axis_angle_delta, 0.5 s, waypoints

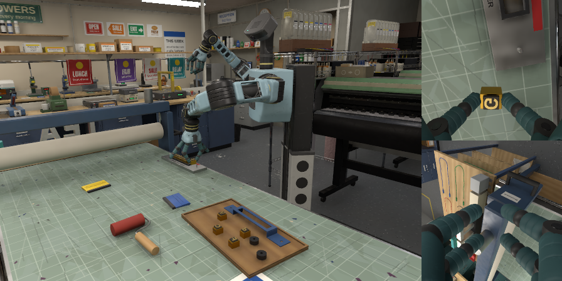R 420 -402 454, 52 -24 -82, -63 54 -56, 18, tips 19 -17 131, 19 17 131, -19 17 131, -19 -17 131. L 410 128 83, 6 -11 -99, -89 -45 0, 112, tips 19 92 115, 19 -92 115, -19 -19 132, -19 18 131. Base. Camera 318 1440 514, 0 -97 -26, -100 1 -3

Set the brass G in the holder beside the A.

right position: 0.0 -0.1 0.0; gripper: 1.8; thumb: 0.0 0.0 -0.1; index: 0.0 0.0 0.1; middle: 0.0 0.0 0.1; ring: 0.0 0.1 -0.1
left position: 2.7 -10.8 -1.0; rotation: -0.03 -0.02 1.00 10.9; thumb: 0.0 0.0 0.0; index: 0.0 0.0 -0.1; middle: 0.0 1.1 -0.4; ring: 0.0 -1.1 -0.4
base: 0.0 0.0 0.0
